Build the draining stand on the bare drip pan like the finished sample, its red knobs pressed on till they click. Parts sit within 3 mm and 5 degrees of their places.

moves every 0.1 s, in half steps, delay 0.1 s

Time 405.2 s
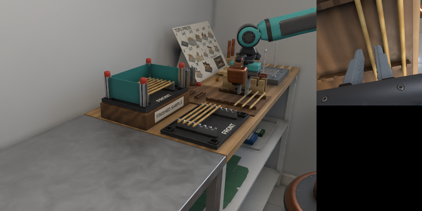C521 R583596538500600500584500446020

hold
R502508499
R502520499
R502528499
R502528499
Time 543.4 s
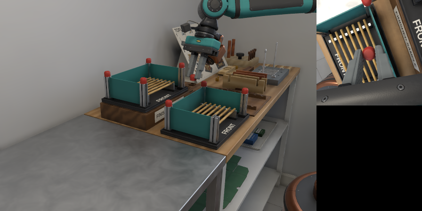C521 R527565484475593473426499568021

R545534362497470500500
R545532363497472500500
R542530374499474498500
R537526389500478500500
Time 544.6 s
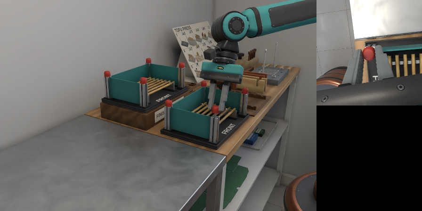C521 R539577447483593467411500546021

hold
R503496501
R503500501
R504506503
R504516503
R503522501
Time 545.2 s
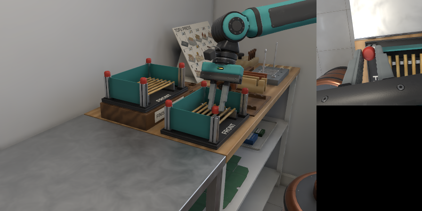C521 R539577447483593467411500546021

R502524499
R501524497
R503520496
hold
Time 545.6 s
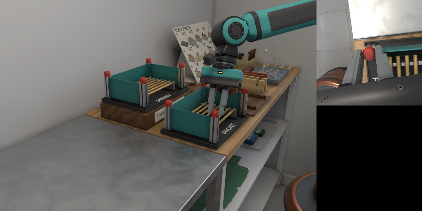C521 R539580447483593466411500546021

hold
hold
R502504499
R503494501
R503490501
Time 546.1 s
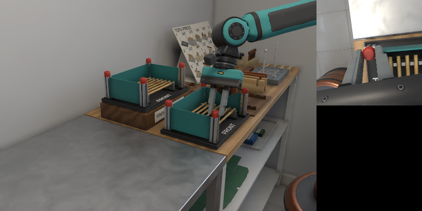C521 R539580447482592466411500546021

hold
hold
hold
hold
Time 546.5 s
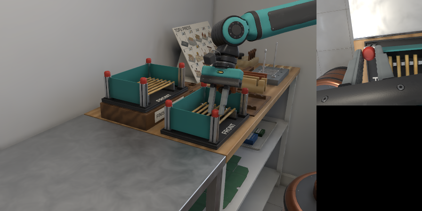C521 R539580447483593467411500546021

hold
R503500501
R503504501
hold
R503502501500500500513
hold
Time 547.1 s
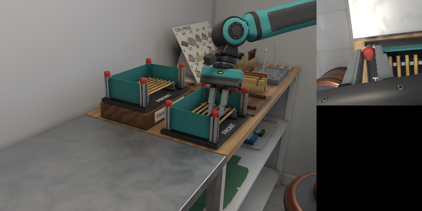C521 R539580447483593467411500546021

hold
hold
R502494499
R502482499
R502464499500500500536
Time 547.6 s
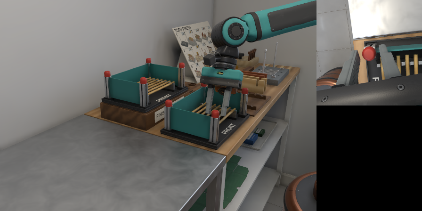C521 R539581447483593467411500546034

R504436503
R504414507504500498500
R506396520512500494500
R507392535521500489500
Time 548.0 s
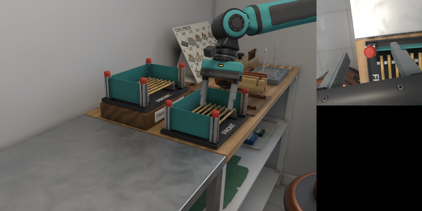C521 R539573447483593467411500546070

R506400551532500484500
R507412562537500481500
R506426564539500480500
R509438561537500481500
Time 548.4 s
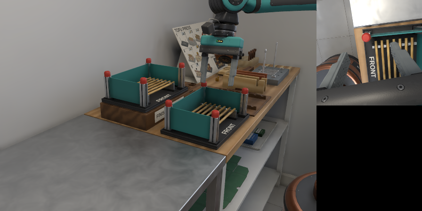C521 R539558454490597480411500546070

R508452550530500484500
R507466535521500489500
R505480522
R504490512507500496500
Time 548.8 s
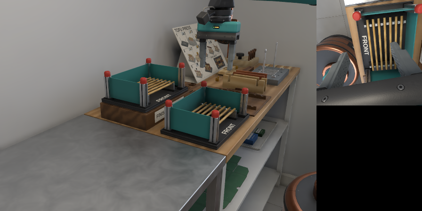C521 R540549462499600497411500546070

hold
R503496501
hold
hold
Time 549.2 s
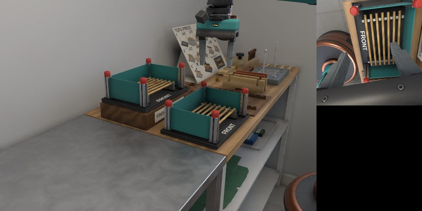C521 R540549464500600500411500546070

E500491
E500467
E500435
E500408
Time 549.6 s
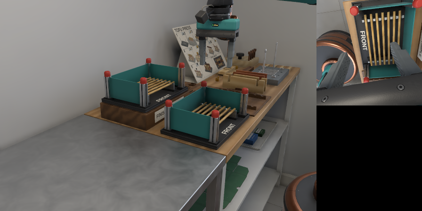C521 R540548463500600500411500546070

E500398
E500409
E500439
hold
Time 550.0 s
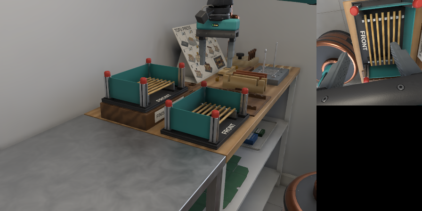C521 R540548463500600500411500546070

hold
hold
hold
hold
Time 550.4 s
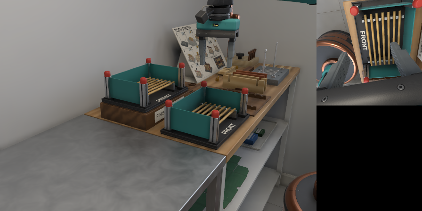C521 R540548463500600500411500546070

hold
hold
hold
hold
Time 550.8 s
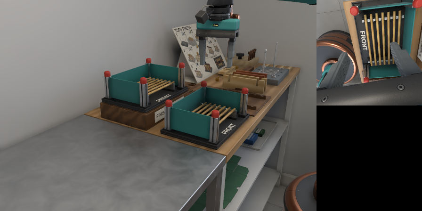C521 R540548463500600500411500546070

hold
hold
hold
hold
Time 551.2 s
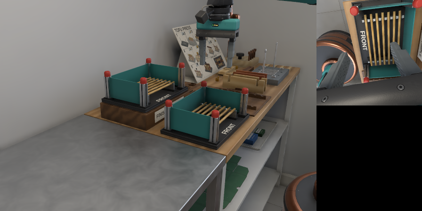C521 R540548463500600500411500546070

done
